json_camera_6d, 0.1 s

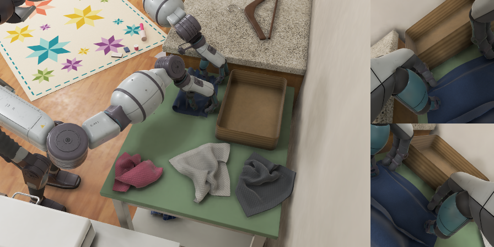R 64 -68 1453, 1 65 76, 100 2 -3, 26, tips 21 35 153, 30 81 155, 6 82 154. L 118 -192 1558, 1 65 76, -96 -19 18, 25, tips 21 -35 153, 30 -81 155, 6 -81 155. Camera 1079, -1 -65 -76
{"right": {"position": [0.064, -0.068, 1.453], "rotation": [0.036, -0.764, 0.644, 0.999, 0.020, -0.032], "gripper": 0.026, "thumb": [0.021, 0.035, 0.153], "index": [0.030, 0.081, 0.155], "middle": [0.006, 0.082, 0.154]}, "left": {"position": [0.118, -0.192, 1.558], "rotation": [-0.265, 0.731, -0.629, -0.964, -0.195, 0.180], "gripper": 0.025, "thumb": [0.021, -0.035, 0.153], "index": [0.030, -0.081, 0.155], "middle": [0.006, -0.081, 0.155]}}

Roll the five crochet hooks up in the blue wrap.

{"right": {"position": [0.065, -0.065, 1.455], "rotation": [0.036, -0.763, 0.646, 0.999, 0.019, -0.033], "gripper": 0.007, "thumb": [0.023, 0.051, 0.148], "index": [0.030, 0.071, 0.152], "middle": [0.006, 0.077, 0.152]}, "left": {"position": [0.118, -0.188, 1.562], "rotation": [-0.266, 0.731, -0.628, -0.964, -0.202, 0.173], "gripper": 0.011, "thumb": [0.022, -0.046, 0.151], "index": [0.030, -0.073, 0.153], "middle": [0.006, -0.077, 0.154]}}
